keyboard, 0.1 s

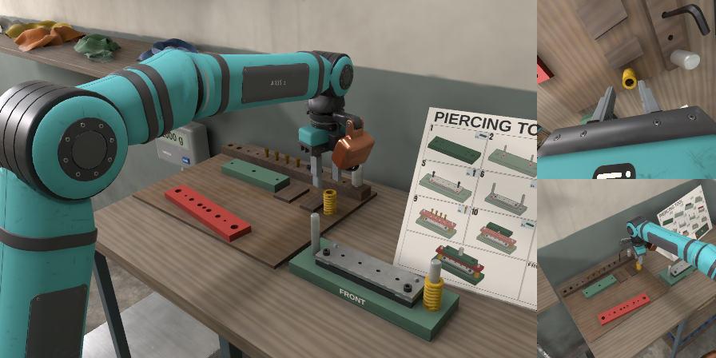R 95 477 938, -1 100 0, 85 1 52, 40. Base. Camera 572, -3 45 89, 100 6 0

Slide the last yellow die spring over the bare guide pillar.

-
